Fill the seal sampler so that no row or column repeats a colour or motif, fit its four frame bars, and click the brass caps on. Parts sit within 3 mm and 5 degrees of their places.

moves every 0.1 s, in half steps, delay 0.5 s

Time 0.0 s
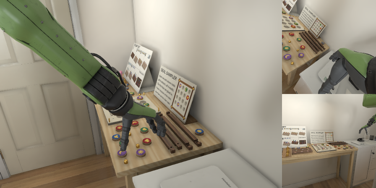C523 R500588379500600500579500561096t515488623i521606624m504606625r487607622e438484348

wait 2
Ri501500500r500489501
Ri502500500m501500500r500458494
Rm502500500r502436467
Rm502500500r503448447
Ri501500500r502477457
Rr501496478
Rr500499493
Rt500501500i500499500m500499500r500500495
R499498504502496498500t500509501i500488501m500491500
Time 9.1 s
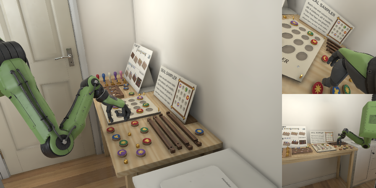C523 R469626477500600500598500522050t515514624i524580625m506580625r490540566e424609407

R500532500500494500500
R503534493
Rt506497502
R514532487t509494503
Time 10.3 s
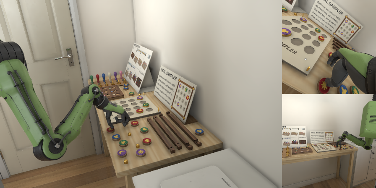C523 R467635478499600499595501532045t507520622i524580625m506580625r490540566e419611406

R503466493t491504499
R501488496502502498500t488506499
Rt491505499
Rt495502499
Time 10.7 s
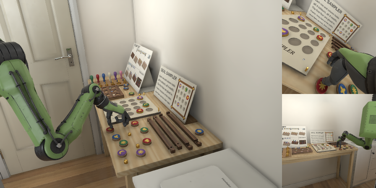C523 R468633477498600499597502526055t525510626i524580625m506580625r490540566e421610406

R504500501500502500500
R518496509500504500500
R539492519500508500500
R559488529500512500500
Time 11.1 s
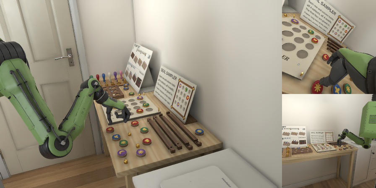C523 R469628476500600500598500522052t518513625i524580625m506580625r490540566e423609406

R572484534500512500500
R568484531500510500500
R551488522
R527500511
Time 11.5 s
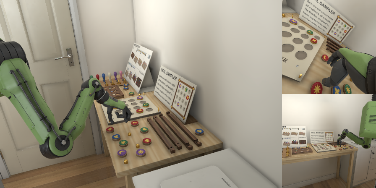C523 R472627477500600500598500520051t515514624i524580625m506580625r490540566e426609409

R509510502
R502512498500498498500
R500510498
R500506500
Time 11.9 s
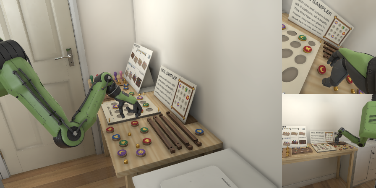C523 R486624484499600500599501512051t515514624i524580625m506580625r490540566e433606421

R500504500500500500500
hold
hold
hold
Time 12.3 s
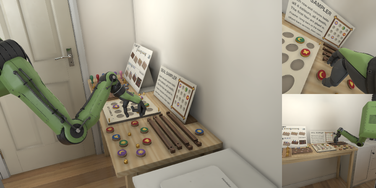C523 R488626485500600500599500513051t515514624i524580625m506580625r490540566e433606420

R498514502500496500500
R498530502500492500500
R498540502500492500500
R498542500500492500500
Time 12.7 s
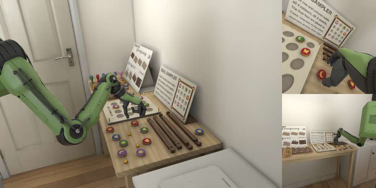C523 R488627485500600500599500513051t515514624i524580625m506580625r490540566e433606420

R500538500500494500500
R500528500502496500500
R500516500
R498508500500498500500
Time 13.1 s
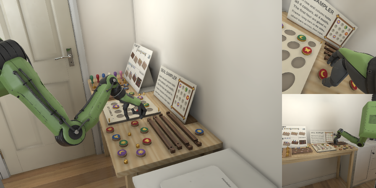C523 R488631485500600500599500516051t515514624i524580625m506580625r490540566e431608419

hold
R502508498
Rt501504500i500496500m501497500
Ri500495500m500496500
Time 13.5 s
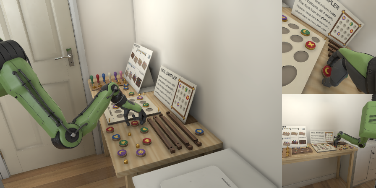C523 R488638486500600500598500520051t515514624i523579625m506579625r490540566e429608417

hold
Rt501505500i500495500m500496500
Rm500496500
Ri500495500m500496500
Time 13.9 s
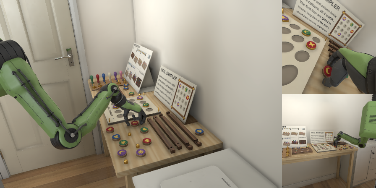C523 R488638486500600500598500521050t514514624i523580625m506579625r490540566e428609417

Rt501500500m500496500
Ri500495500m500496500
Rm500496500
Ri500495500m500496500
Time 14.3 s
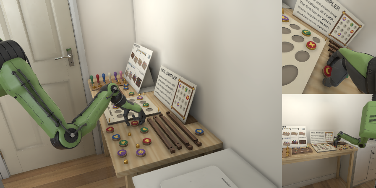C523 R488638486500600500598500521046t514515624i523577625m506574625r490540566e428609417

Ri500495500m500496500
Ri500494500m500496501
Rm500496500
Ri500493499m500495500
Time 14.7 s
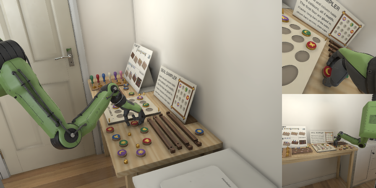C523 R488637486500600501598499521043t514514624i524574625m506569625r490540566e429609417

Ri500493499m500500499
Ri500493499m500501500
Ri500495500
Ri500496500
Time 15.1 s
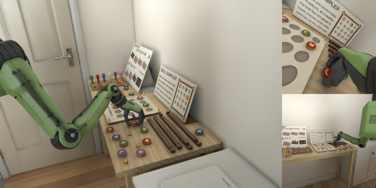C523 R488637486501600501598499521040t514514624i524573626m506565625r490540566e429608417

Ri500496500
Ri500495500
Rt501504500i499499500
Rt501510500i499497499m500497499r500500499
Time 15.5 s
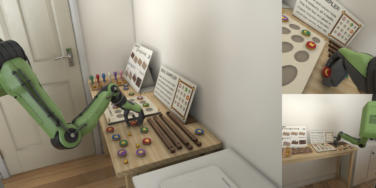C523 R488638486500600500598500521036t514515624i524566625m506565625r490540566e429609417

Rt501515498i499495498m500494498r500500497
Rt501517498i499493498m500493498
R502504498r500500497
R502486498498504500500t502517497i499491498m500492497r500500497
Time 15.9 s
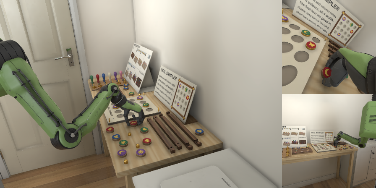C523 R488637486501600501598499521036t515514624i524564626m506565625r490540566e429608417

R500462502500506500500
R497440523500500500500r500500497
R489436545500488500500
R485456564500476500500r500501497
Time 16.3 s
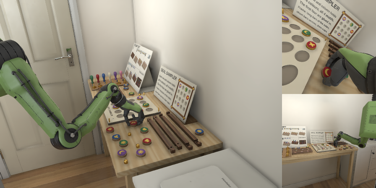C523 R488637486500600500598500521033t514516624i524564625m506564625r490540563e429609417

R483480575500468500500
R482494581500466500500
R480498584500464500500r500501498
R473500585500464500500
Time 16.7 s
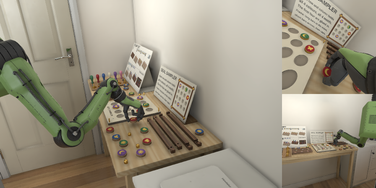C523 R487628489500600500598500521032t515517624i525564626m507564625r490540560e431608424

R467502586502466500500
R458500582502466500500r500502499
R449500578500464500500
R440500574500466500500
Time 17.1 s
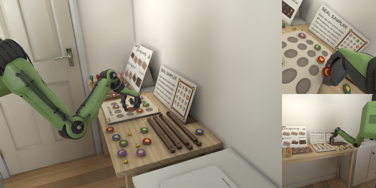C523 R483624505500600500590500543032t515517624i525564626m507564625r490541558e428608439

R435500570502466500500
R434502567500466500500
R435500562500468500500
R445500552500474500500
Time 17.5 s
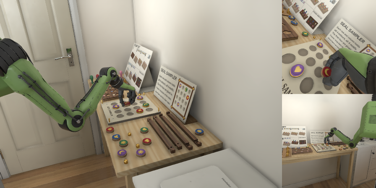C523 R475624523500600500575500566032t515517624i525564626m507564625r490543556e421608452

R457502541500480500500
R476510523
R491520508
R496522501
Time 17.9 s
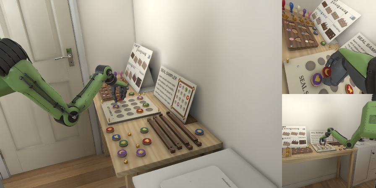C523 R462624538500600500555500583032t515517624i525564626m507564625r490544555e412607463

R498516500502500500500
R498508500
R500504500
R500502500
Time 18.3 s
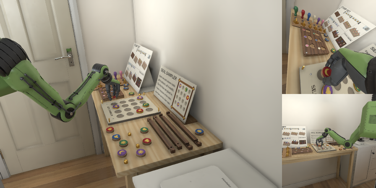C523 R454626545500600500545500589032t515517624i525564626m507564625r490544555e408606466

hold
hold
hold
hold
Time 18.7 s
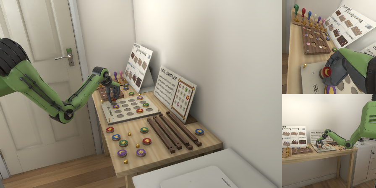C523 R454629545500600500545500589032t515517624i525564626m507564625r490544555e408607465

hold
R498500500
hold
hold
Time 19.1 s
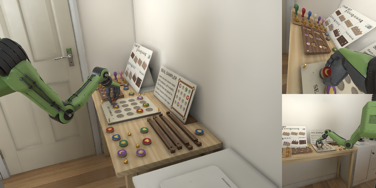C523 R454629545500600500545500589032t515517624i525564626m507564625r490544555e408607465

hold
R503506504
R505514505
R505516505
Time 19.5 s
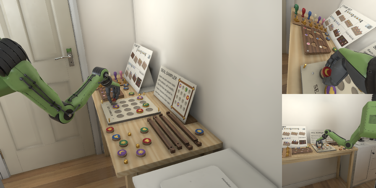C523 R454629545500600500545500589032t515517624i525564626m507564625r490544555e408607465

R502514502
R500512500
R500510498
R500506500
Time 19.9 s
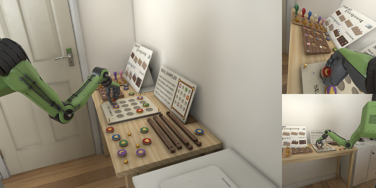C523 R454630546500600500545500589032t515517624i525564626m507564625r490544555e408606465

hold
R500500500
hold
hold
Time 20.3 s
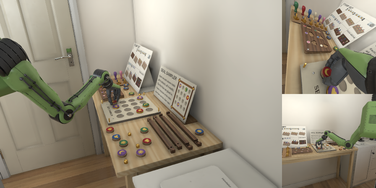C523 R454633546500600500545500589032t515517624i525564626m507564625r490544555e408607465

hold
R502500502498502500500
hold
R500500500500500500500
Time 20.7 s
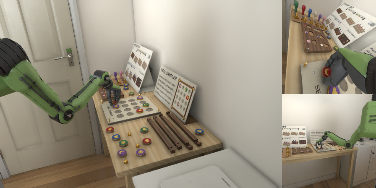C523 R455634546500600500545500589032t515517624i525564626m507564625r490544555e408607465

hold
hold
R500500500t501512498i498493498m499494498
Rt500504500i499498500m500498500
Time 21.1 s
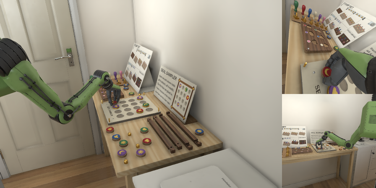C523 R455634546500600500546500589032t515517624i525564626m507564625r490544555e408607465

Rt500499500i500501500m500501500
Rt500498500i501502500m501502500
Rt500497500i501504500m500504500
Rt500496500i500504500m500504500
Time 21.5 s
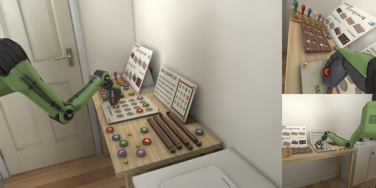C523 R455634546500600500545500589032t515517624i525564626m507564625r490544555e408607465

Rt500496500i500514500m500511500r500498504
Rt501500500i499514499r500499505
Rt500504500i499508500r500499505
Ri499501500r500499506
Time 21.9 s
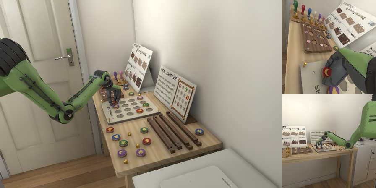C523 R455634546500600500545500589037t515514624i525566626m507566626r490544555e408607465

R500496500t500504500i500498500
R504478497i500498500r500499504
R511460494500504500500r500499502
R532456477500514500500
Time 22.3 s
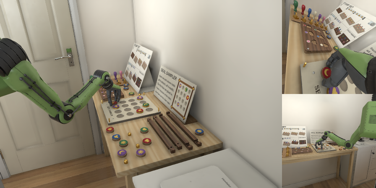C523 R455634546500600500545500589051t515512624i524579625m507576626r490542559e408607465

R557462458500524500500
R573478446500532500500
R578492443500536500500
R578500441500536500500
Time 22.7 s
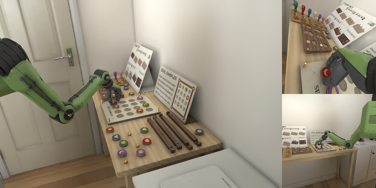C523 R455631546500600500546500589047t515516624i524578626m507578626r490541565e409606466

R580500441500536500500
R577500439500536500500
R575498436500536500500
R565500428498536500500
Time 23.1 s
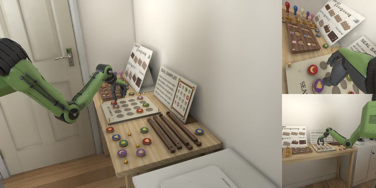C523 R468624537500600500562500578046t515516624i524577626m507578626r490540566e419606460

R551500420498536500500
R535500413500536498500
R522498408500536498500
R514498409498536500500
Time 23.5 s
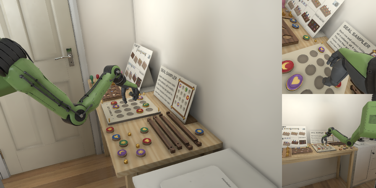C523 R485624524499600501581500558046t515516624i524577626m507578626r490540566e429604451

R511500412498536500500
R508500419498534498500
R507498423498534498500
R506498429498536500500
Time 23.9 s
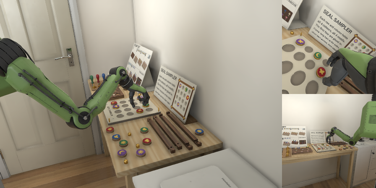C523 R495624506499600501594500534046t515516624i524577626m507578626r490540566e435604438

R507500435500536500500
R506500440500536500500
R505500446498534500500
R504500458498528500500
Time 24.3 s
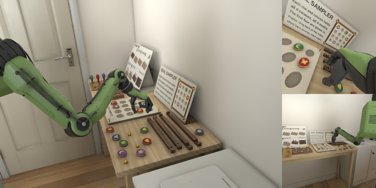C523 R497624488500600500600500508046t515516624i524577626m507578626r490540566e438603424

R504500471498520500500
R501506484
R501512494
R500512498500498500500
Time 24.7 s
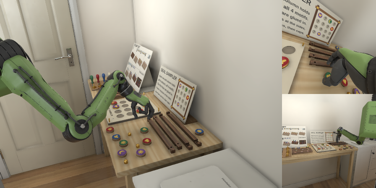C523 R499624474500600501598500480046t515516624i524577626m507578626r490540566e440601417

R500510500
R500506500500498500500
hold
hold
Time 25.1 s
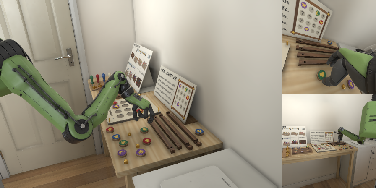C523 R499625469500600500595500469046t515516624i524577626m507578626r490540566e441600415

hold
hold
hold
R500500502
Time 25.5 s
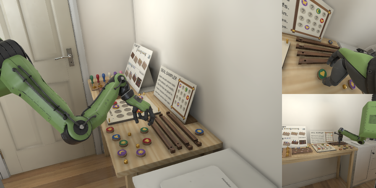C523 R499627469500600500595500470046t515516624i524577626m507578626r490540566e440601414

hold
hold
hold
R502522502500494500500
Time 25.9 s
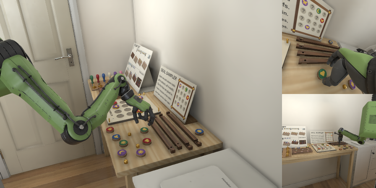C523 R499627469500600500595500470046t515516624i524577626m507578626r490540566e440601414

R504544501500486500500
R502550502500484500500
R500544500502488500500
R498526500502494500500
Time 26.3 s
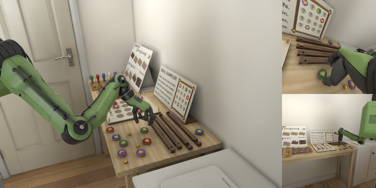C523 R499627469500600500595500470046t515516624i524577626m507578626r490540566e440601414

R498508500500498500500
hold
hold
Rt500505500i500494500m500495500
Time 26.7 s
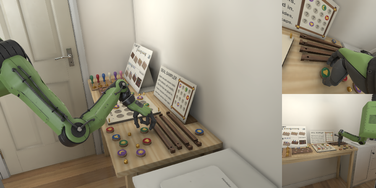C523 R500636469500600500598500479046t515516624i524577626m507578626r490540566e437602412

hold
Ri500494500m500495500
Rt500504500i500494500m500495500
Rt500504500i500493500m500495500
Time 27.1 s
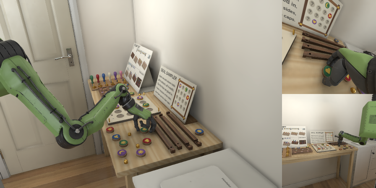C523 R500637469500600500598500480046t515516624i524578626m507578625r490540566e437603411

Rt500504500i500493500m500498500
Rt500499500m500500499
Rt500506499i499496499m499497499
Rt501512497i499494498m499494498r500500497
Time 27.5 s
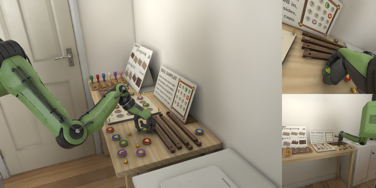C523 R500637469500600500598500480037t515520624i524573626m507573625r490540566e437603411

Rt502517496i499492497m499492498
R498492500500502500500m500493498r500500497
R498470500500508500500t501515497i499491498r500500497
R501450514500506500500m500493498
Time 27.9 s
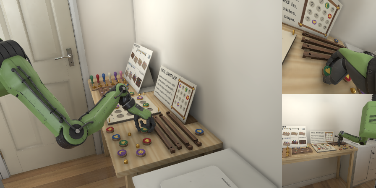C523 R500637469500600500598500480035t515520625i524570626m507571625r490540566e437603411

R501440535500494500500r500500497
R500448551500482500500
R500470559498472500500r500501497
R501488563498466500500
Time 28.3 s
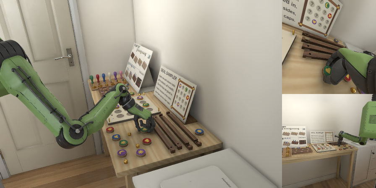C523 R500636469500600500598500479032t515522624i524569625m506570625r490540562e438602412

R502496569500464500500
R501500573502466500500r500501498
R500500580502466500500
R499500586500466500500
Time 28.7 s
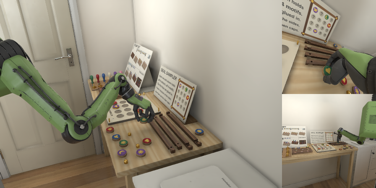C523 R500625477500600500599500486032t515522624i524569626m506570625r490540559e440602420

R498500590500466500500
R493500593502466500500
R484500593502466500500
R474500593502464500500
